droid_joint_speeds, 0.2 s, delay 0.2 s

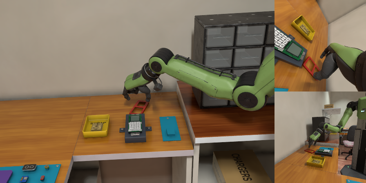R joints 28 12 78 -63 -23, 650 -304 64, 11 -42 -90, 98 22 1, 40, tips 15 9 124, 15 84 125, 7 43 74, -10 40 66. Torso joints 710. Base. Camera 208 530 560, 42 -79 -44, -89 -44 -6

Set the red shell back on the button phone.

[-0.01, 0.00, -0.15, 0.16, 0.01, 0.58, 0.000, 0.000, 0.000, 0.000, 0.000, 0.000, 0.000, 0.000, 0.000, 0.000, 0.000, 0.000, 0.000, 0.000, 0.000, 0.00]
